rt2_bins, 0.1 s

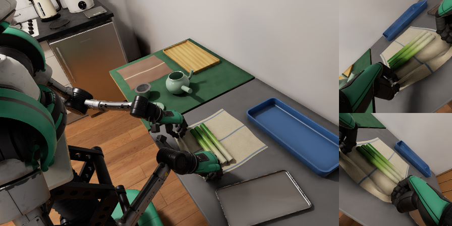R 430 -234 13, 2 0 -100, 100 8 2, 0, tips 16 44 121, 21 56 124, 5 58 124, -12 56 121, -28 58 109. L 434 -28 13, 1 0 -100, -100 9 -1, 0, tips 16 -43 121, 20 -57 124, 4 -59 123, -12 -57 121, -28 -59 109. Base. Camera 234 -616 692, 23 71 -66, 88 -44 -17

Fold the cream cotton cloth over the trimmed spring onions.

0 128 128 128 128 128 128 254 128 128 128 128 128 128 128 128 128 128 128 128 128 128 128 128 128 128 128 128 128 254 128 128 128 128 128 128 128 128 128 128 128 128 128 129 128 128 128 128
